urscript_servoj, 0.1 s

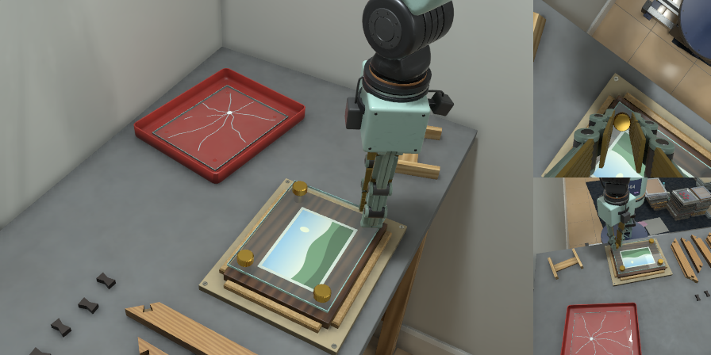R joints 19 41 119 0 20 -47, 655 -221 75, 0 0 -100, -47 88 0, 24. Torso joints 168. Camera 456 507 808, 35 -65 -68, -87 -49 2
servoj([0.3400, 0.7094, 2.0786, -0.0033, 0.3528, -0.8271])
rq_move(220)
set_torso([0.168])

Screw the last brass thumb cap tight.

servoj([0.3408, 0.7083, 2.0818, -0.0022, 0.3510, -0.4711])
rq_move(254)
